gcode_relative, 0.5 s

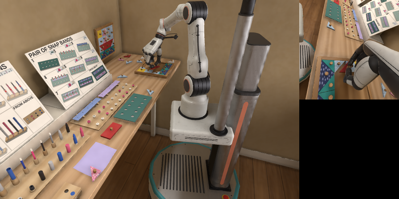R 325 -348 52, -4 -4 -100, 68 73 -5, 0, tips 24 51 154, 26 81 157, 9 62 99, -14 58 88, -31 57 79. Base. Camera 192 991 640, 10 -84 -54, -99 -12 0

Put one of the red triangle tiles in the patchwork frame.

G91 G1 X-3.6 Y0.4 Z-14.8 A0.0 B0.2 C1.1 S0.4
